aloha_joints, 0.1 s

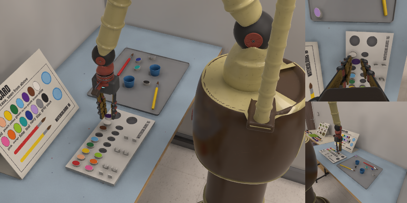R joints -1 30 44 89 -2 17 98, 532 4 88, 0 -1 -100, -99 10 0, 30. Torso joints 385. Base. Camera 63 1256 1284, 17 -74 -65, -97 -23 1
[-0.011, 0.522, 0.770, 1.557, -0.033, 0.290, 1.717, 0.23, 0.385, 0.000, 0.000, 0.000]

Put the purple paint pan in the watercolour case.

[-0.093, 0.592, 0.751, 1.486, 0.003, 0.307, 1.833, 0.20, 0.385, 0.000, 0.000, 0.000]
